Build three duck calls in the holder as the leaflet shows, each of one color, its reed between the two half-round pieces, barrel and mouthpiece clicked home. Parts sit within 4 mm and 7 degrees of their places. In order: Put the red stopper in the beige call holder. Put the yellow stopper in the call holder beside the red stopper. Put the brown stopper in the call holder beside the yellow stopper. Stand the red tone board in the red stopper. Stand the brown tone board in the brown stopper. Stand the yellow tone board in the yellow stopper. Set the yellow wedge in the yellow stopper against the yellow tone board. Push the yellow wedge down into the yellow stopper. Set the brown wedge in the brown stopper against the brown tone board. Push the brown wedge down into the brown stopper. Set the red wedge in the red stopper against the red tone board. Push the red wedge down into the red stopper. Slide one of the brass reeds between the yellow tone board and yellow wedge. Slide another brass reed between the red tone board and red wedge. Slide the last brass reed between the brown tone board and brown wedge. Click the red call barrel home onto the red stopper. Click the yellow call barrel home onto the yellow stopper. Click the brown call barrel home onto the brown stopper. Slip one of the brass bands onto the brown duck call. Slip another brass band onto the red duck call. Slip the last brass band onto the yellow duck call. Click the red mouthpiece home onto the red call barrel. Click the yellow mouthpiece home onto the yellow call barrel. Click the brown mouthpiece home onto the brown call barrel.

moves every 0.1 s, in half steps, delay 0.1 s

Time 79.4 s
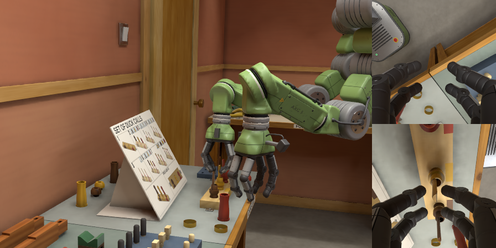C509 R527600619495599486594501466021t519482646i518518646m482518646r482482647e607542640 L539585507500600500423500436036t518526646i518474647m482474647r482526647e603546543

R504454508500502500500
R503458522501506498500
R507472548500516497500
R508482578501532496500
R511492600502544494500
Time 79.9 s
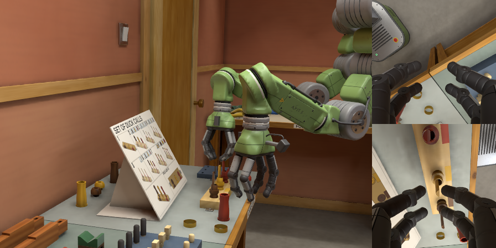C509 R528591626494599487591500458021t519481646i518518646m482518646r482482647e607540641 L539585507500600500423500436036t518526646i518474647m482474647r482526647e603546543

R514498609503552492500
R515502612505560494500
R516508611505564494500
R517512609505566494500
R518514607504568495500
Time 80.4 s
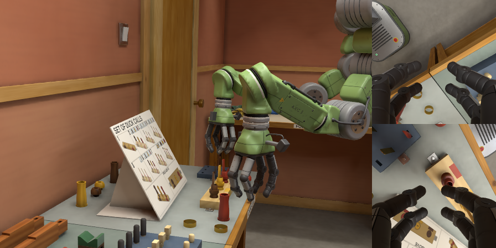C509 R531591655495600492558497418021t519481646i518518646m482518646r482482647e610541648 L539585507500600500423500436036t518526646i518474647m482474647r482526647e603546543

R524518607505568496500
R528518607505566496500
R532520605504562498500
R533522604503560500500
R534528599503552500500
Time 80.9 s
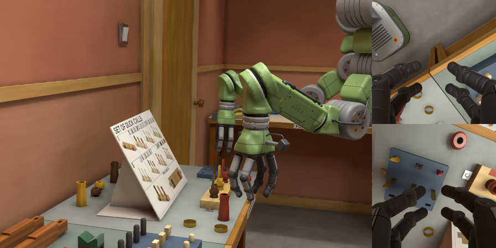C509 R537596683495600498502498400021t519481646i518518646m482518646r482482647e612543655 L539585507500600500423500436036t518526646i518474647m482474647r482526647e603546543

R533536594503544500500
R529544573503530500500
R517544545503514500500
R509534519
R504516505
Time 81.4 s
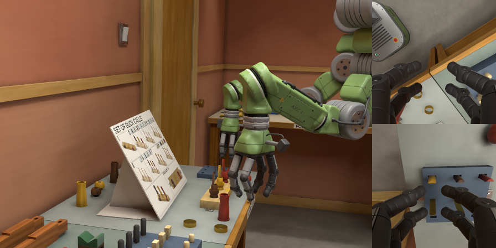C509 R544607702495600500473499404021t519481646i518518646m482518646r482482647e613545661 L540585507500600500423500436036t518526646i518474647m482474647r482526647e603546543

R501502498502500501500
hold
hold
hold
R503516500
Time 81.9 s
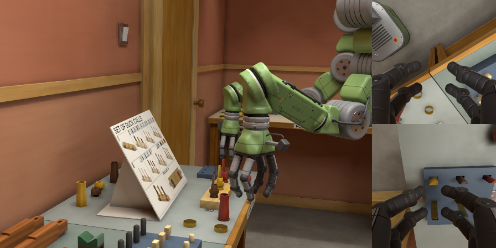C509 R544608702495600501473500404021t519481646i518518646m482518646r482482647e613546661 L540585507500600500423500436036t518526646i518474647m482474647r482526647e603546543

R503532500
R501534498
R500526500
R502514501
R503504500
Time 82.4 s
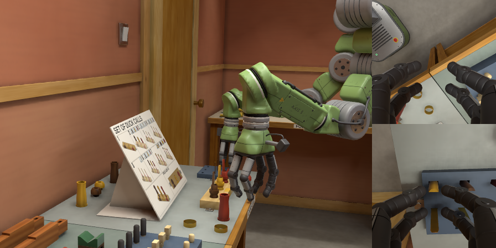C509 R544615702495600501473500404021t519481646i518518646m482518646r482482647e613547661 L539585507500600500423500436036t518526646i518474647m482474647r482526647e603546543

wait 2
Rt500502500i500498500m500498500r500503500
Rt500504500i500496500m500496500r500505500
Rt500504500r500505500
Rt500504500i500496500m500496500r500504500
Rt500504500i500496500m500496500
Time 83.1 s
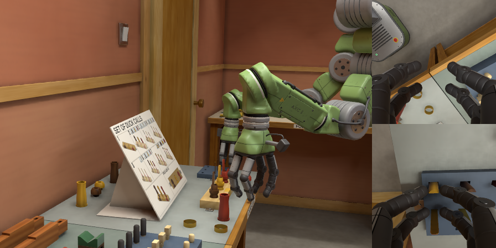C509 R544615702495600501473500404015t519485646i518515646m482515646r482486647e613547661 L539585507500600500423500436036t518526646i518474647m482474647r482526647e603546543

Rt500503499i500496499m500496499r500505498
Rt500505498i500492497m500493497r500508497
hold
Rt500506498i500491497m500495498r500506498
R503490500
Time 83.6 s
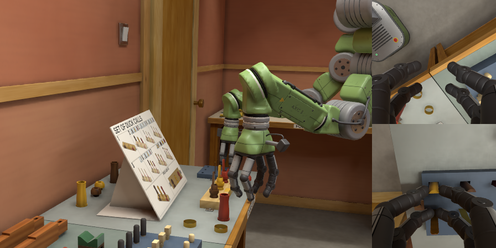C509 R544615702495600501473500404011t519487646i518514646m482508644r482493644e613547661 L540585507500600500423500436036t518526646i518474647m482474647r482526647e603546543

R503482500
R502478501
R502476501
R501466498
R501456491
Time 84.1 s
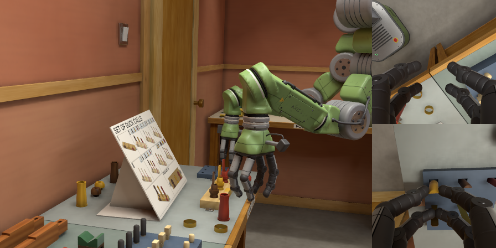C509 R544611702495600501473500404011t519487646i518513646m482508644r482494644e613546661 L540585507500600500423500436036t518526646i518474647m482474647r482526647e603546543

R504438474
R511428451502502501500
R514434426
R514452406500502503500
R509470395500504503500
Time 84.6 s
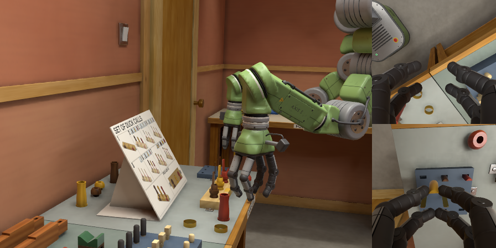C509 R545596693493600503472501404011t519487646i518513646m482508644r482494644e617545656 L539585507500600500423500436036t518526646i518474647m482474647r482526647e603546543

R503484391500504503500
R493496391500504503500
R482502393500504503500
R471502394498504503500
R465498395498504503500
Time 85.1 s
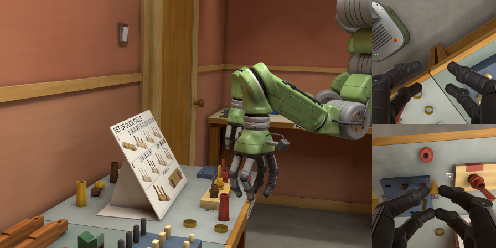C509 R544592665491599505469502405011t519487646i518513646m482508644r482494644e624547648 L540585507500600500423500436036t518526646i518474647m482474647r482526647e603546543

R461492397
R460490399499502502500
R462494403498504503500
R467502414
R478516439
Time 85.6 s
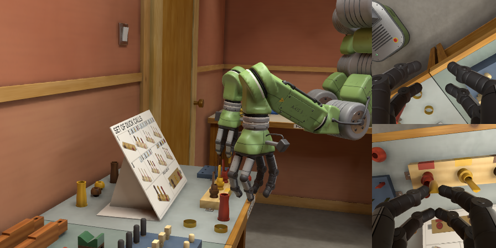C509 R534591638489599505466501406011t519487646i518513646m482508644r482494644e615547642 L539585507500600500423500436036t518526646i518474647m482474647r482526647e603546543

R489522465
R498518486
hold
hold
hold
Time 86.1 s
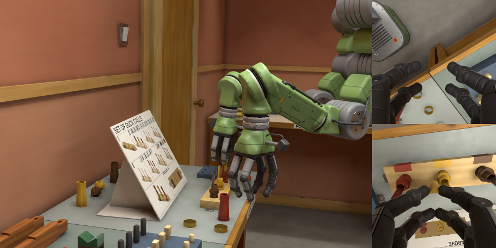C509 R530594628489599504465500406011t519487646i518513646m482508644r482494644e612547640 L539585507500600500423500436036t518526646i518474647m482474647r482526647e603546543

hold
hold
R496500492501500498500
R490504483
R488506479501502498500
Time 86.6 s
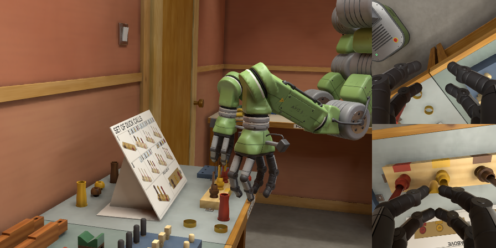C509 R529595627489599505465501406011t519487646i518513646m482508644r482494644e611547639 L539585507500600500423500436036t518526646i518474647m482474647r482526647e603546543

R490510480
R491510489
R492510497500500497500
R494506501
hold
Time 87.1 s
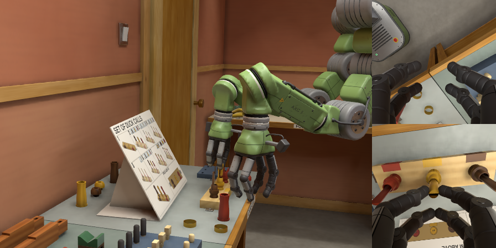C509 R526597624491599505465502406011t519487646i518513646m482508644r482494644e607545637 L539585507500600500423500436036t518526646i518474647m482474647r482526647e603546543

hold
hold
hold
R503496502499500502500
R503494502499500504500
hold
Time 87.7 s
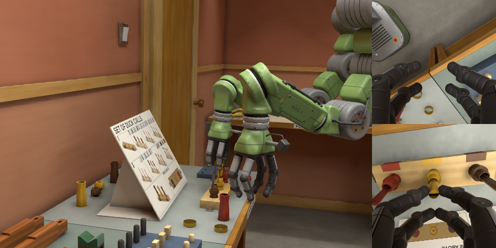C509 R526597624491599505465501406011t519487646i518513646m482508644r482494644e607545637 L539585507500600500423500436036t518526646i518474647m482474647r482526647e603546543

hold
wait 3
R503496502
R503496502501500498500
hold
hold
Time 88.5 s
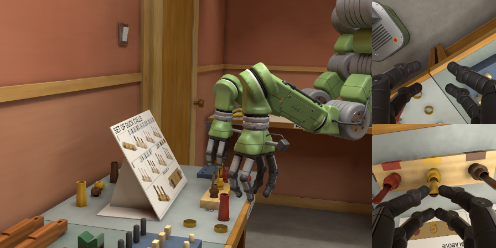C509 R526597624490599505465501406011t519487646i518513646m482508644r482494644e607546638 L539585507500600500423500436036t518526646i518474647m482474647r482526647e603546543

R502496501499500502500
R503494502498500503500
hold
hold
hold
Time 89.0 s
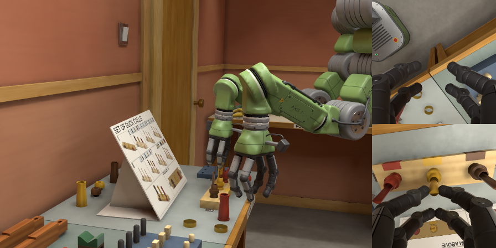C509 R527596624489599504465500406011t519487646i518513646m482508644r482494644e608546638 L539585507500600500423500436036t518526646i518474647m482474647r482526647e603546543

R502506501500498497500
R502514501
R502518501500500497500
R502516501
R499508502498500496500
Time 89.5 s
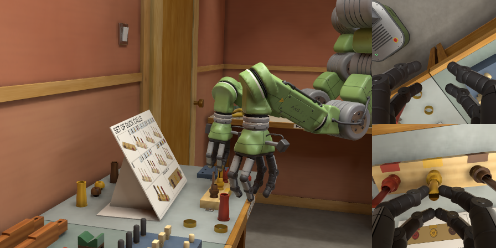C509 R527599624491600504465501406011t519487646i518513646m482508644r482494644e607546638 L539585507500600500423500436036t518526646i518474647m482474647r482526647e603546543

R498502503496500492500
hold
R502500501
hold
hold
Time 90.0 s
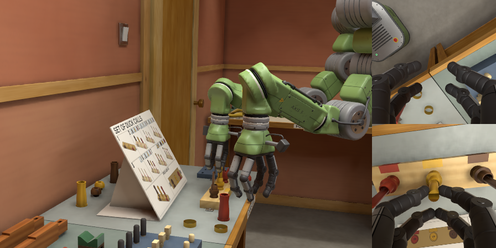C509 R526600624495600503465501406010t519487646i518513646m482508644r482494644e605545638 L539585507500600500423500436036t518526646i518474647m482474647r482526647e603546543

hold
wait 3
Rt500503499i500496499m500499500r500501500
Rt500501500i500499500m500499500r500501500
Rt500499500i500501500m500501500r500499500
Rt500498500i500502500m500502500r500498500
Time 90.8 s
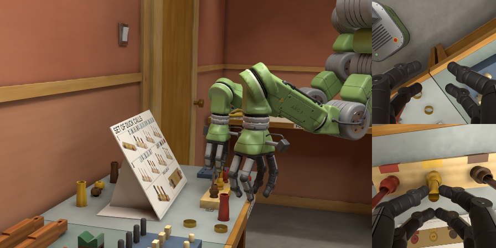C509 R526600624495600503465501406012t519486647i518514647m482508645r482494645e605545638 L539585507500600500423500436036t518526646i518474647m482474647r482526647e603546543

Rt500498500i500502500m500503500r500497500
Rt500497500i500503500m500503500r500497500
Rt500498500i500502500m500503501r500495501
Rm500505501r500493501
hold
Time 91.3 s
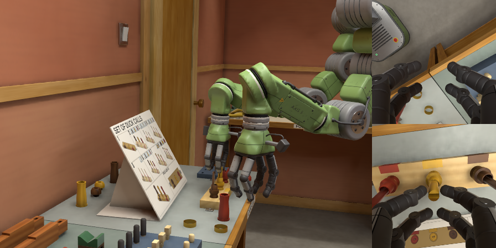C509 R526600624495600503465501406018t519483647i518517647m482512645r482489645e605545638 L539585507500600500423500436036t518526646i518474647m482474647r482526647e603546543

Rm500504501r500495501
R502492501500498500500m500503501r500497501
R502482501
R500478500500488500500
R498478499499472502500r500499500
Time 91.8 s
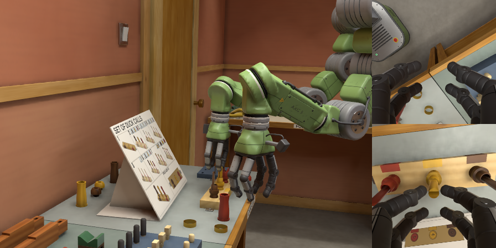C509 R526598624495600502467501406019t519483647i518517647m482517646r482484646e605545638 L539585507500600500423500436036t518526646i518474647m482474647r482526647e603546543

R496482499499460502500
R494484498499458502500
R497488498498456499500
R501492496498452499500
R502494494498448499500
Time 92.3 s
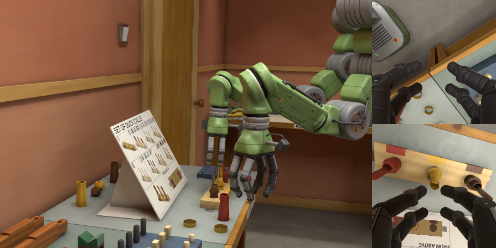C509 R524594623494600499503499400019t519483647i518517647m482517646r482483646e603543638 L539585507500600500423500436036t518526646i518474647m482474647r482526647e603546543

R505496494497446498500
R505496494497444498500
R504496495497444498500
R505498496497444498500e493486500
R506498495497444498500
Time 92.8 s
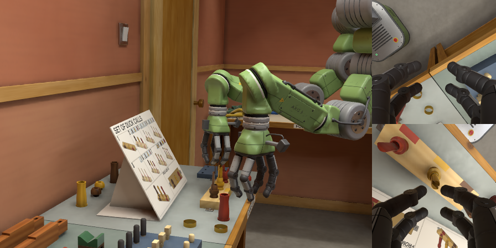C509 R525594621498600495550496414019t519483647i518517647m482517646r482483646e602541638 L539585507500600500423500436036t518526646i518474647m482474647r482526647e603546543

R506498495496444499500
R505500496496442499500
R504500498496442499500
R502498497496444499500
R502498497496450499500
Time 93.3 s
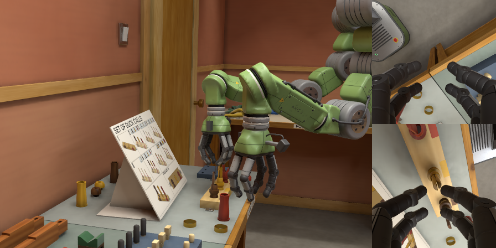C509 R526594620503600492587493451019t519483647i518517647m482517646r482483646e600538638 L539585507500600500423500436036t518526646i518474647m482474647r482526647e603546543

R504500498497462500500
R504500501498474499500
hold
hold
hold
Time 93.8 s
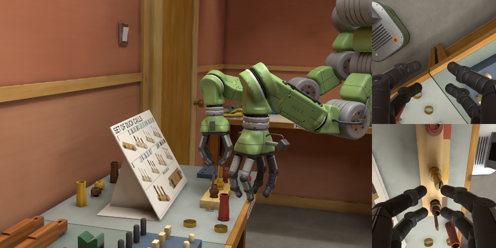C509 R526594619507599491596491474019t519483647i518517647m482517646r482483646e598536638 L539585507500600500423500436036t518526646i518474647m482474647r482526647e603546543

R502504501
R502510501
R499510502
R499508502
R499508502
R500506503
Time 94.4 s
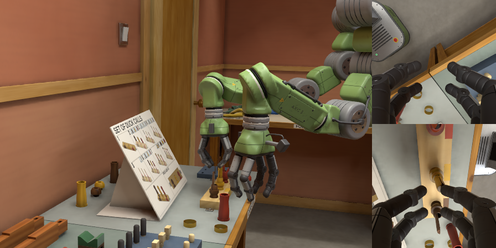C509 R525596619507599491596491474019t519483647i518517647m482517646r482483646e598537638 L539585507500600500423500436036t518526646i518474647m482474647r482526647e603546543

R503510502
R505512504
R505514504i500502501
R503514502
R503512502i500502502
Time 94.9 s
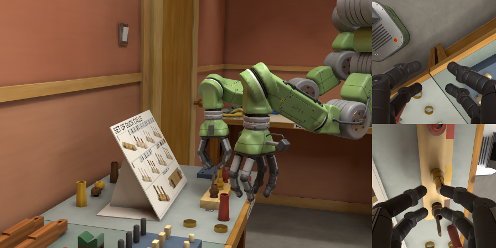C509 R525597620507599491596491474018t519483647i518517646m482517646r482483646e597537638 L540585507500600500423500436036t518526646i518474647m482474647r482526647e603546543

hold
hold
hold
R504512501
R504518501
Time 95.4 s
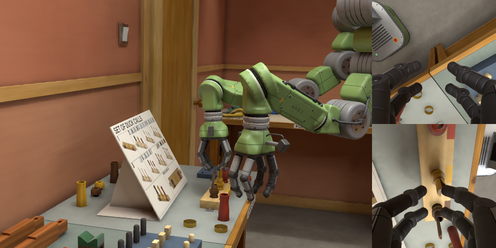C509 R525598620507599491596491474019t519483647i518518647m482517646r482483646e597537638 L540585507500600500423500436036t518526646i518474647m482474647r482526647e603546543

R504520501
R504520501
R506520502
R508518503
hold
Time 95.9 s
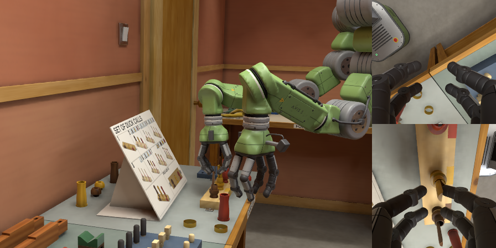C509 R525601619507599491596491474019t519483647i518518646m482517646r482483646e597538638 L540585507500600500423500436036t518526646i518474647m482474647r482526647e603546543

R506512502i500501502
R503506502
R502500501i500502503
R502498501
Ri500502502
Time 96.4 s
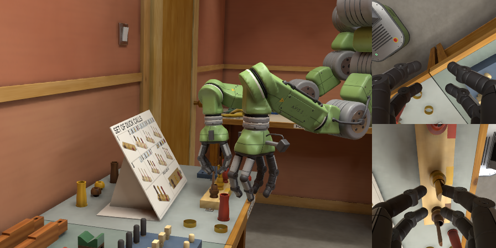C509 R525601619507599491596491474018t519483647i518517647m482517646r482483646e597538638 L539585507500600500423500436036t518526646i518474647m482474647r482526647e603546543

Ri500502501
hold
hold
R506490502t500499500i500503500m500502500r500499500
R507476500
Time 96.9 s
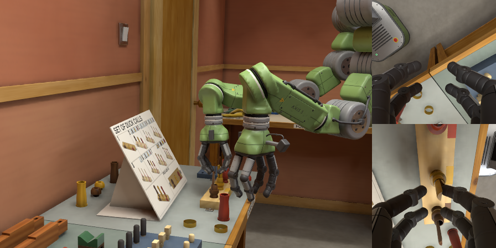C509 R526601619507599491596491474019t519483647i518518648m482517646r482483646e598538638 L540585507500600500423500436036t518526646i518474647m482474647r482526647e603546543

R507458500i500501499
R505450506500504500500i500499499
R506454529500514500500
R509468556503526500500
R511480583506542499500
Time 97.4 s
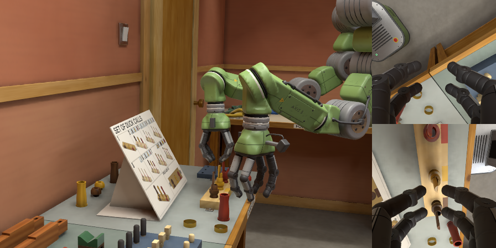C509 R527591623505599491594492467021t519482647i518519647m482519646r482482646e599537639 L539585507500600500423500436036t518526646i518474647m482474647r482526647e603546543

R516488601507556498500
R518496607506564499500
R519504606507568500500
R522512603507570500500
R524516599507570500500
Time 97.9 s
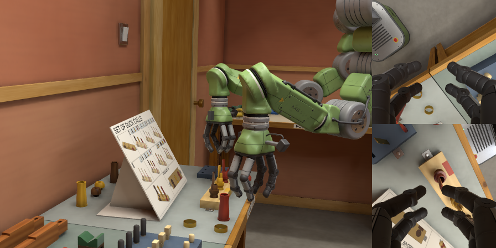C509 R530589649502600494564494423021t519482647i518519647m482519646r482482646e605539646 L539585507500600500423500436036t518526646i518474647m482474647r482526647e603546543

R526520596506572502500
R529524596505570504500
R530528598505568504500
R527532599505566504500
R524540592503560502500
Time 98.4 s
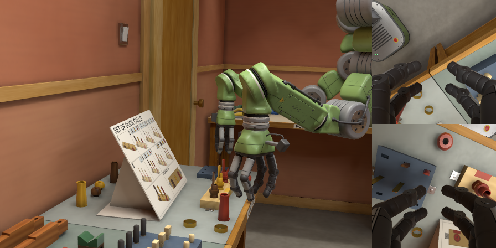C509 R537596675497600498505498400021t519482647i518519647m482519646r482482646e611544653 L540585507500600500423500436036t518526646i518474647m482474647r482526647e603546543

R523548581502550504500
R515548553502532504500
R508542526503516502500
R504524508
R502508501
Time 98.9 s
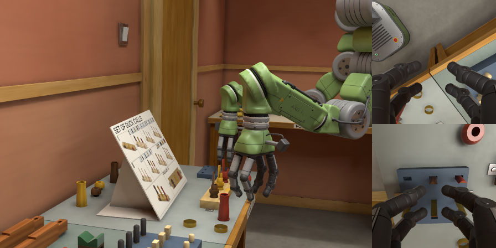C509 R540607690495600501473499404021t519482647i518519647m482519646r482482646e614547657 L539585507500600500423500436036t518526646i518474647m482474647r482526647e603546543

hold
hold
R503514500
R503530500
R501534498
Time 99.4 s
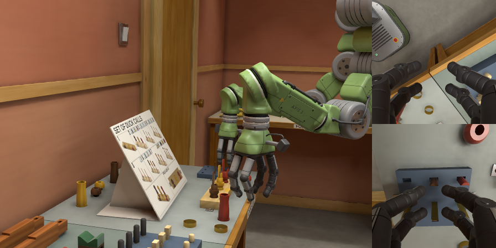C509 R541610690495600501473500404021t519482647i518519647m482519646r482482646e614547657 L540585507500600500423500436036t518526646i518474647m482474647r482526647e603546543

R501528498
R502514501
hold
R502498501500500500500
hold
hold
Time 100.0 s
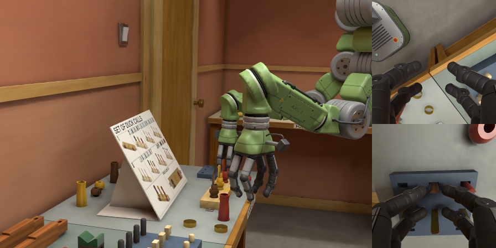C509 R540615690495600501473500404021t519482647i518519647m482519646r482482646e614548657 L540585507500600500423500436036t518526646i518474647m482474647r482526647e603546543

Rt500503500i500497500m500498500r500502500
Rt500506500i500495500m500496500r500504500
Ri500495500m500496500r500504500
Rt500504500i500495500m500496500r500504500
Rt500501499i500499499m500496500r500504500
Rt500504498i500494497m500496498r500504498
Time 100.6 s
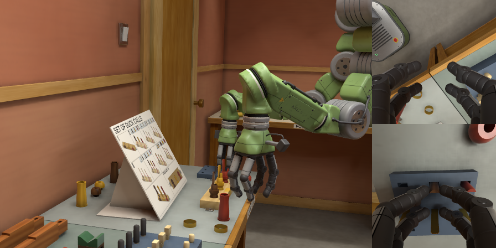C509 R540615690495600501473500404012t519487647i518515647m482514646r482486646e614548657 L539585507500600500423500436036t518526646i518474647m482474647r482526647e603546543

Rt500507497i500490496m500494497r500507497
Ri500491497
R503498500
R503490500
R503482500i500491497
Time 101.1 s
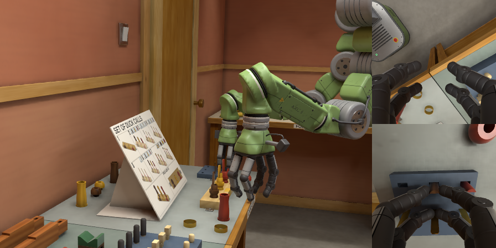C509 R541615690495600501473500404011t519488646i518514646m482509644r482493644e614548657 L539585507500600500423500436036t518526646i518474647m482474647r482526647e603546543

R500478500
R501478498
R502468497
R506456492
R510442470
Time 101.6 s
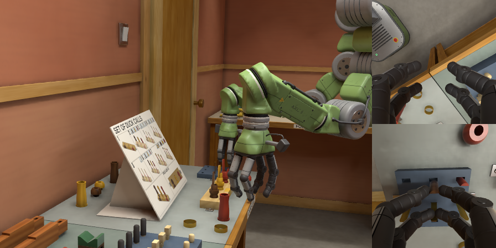C509 R540609690495600501473500404010t519488646i518514646m482508644r482493644e614548656 L539585507500600500423500436036t518526646i518474647m482474647r482526647e603546543

R516436445
R518442421
R517454406
R510464398
R501468394
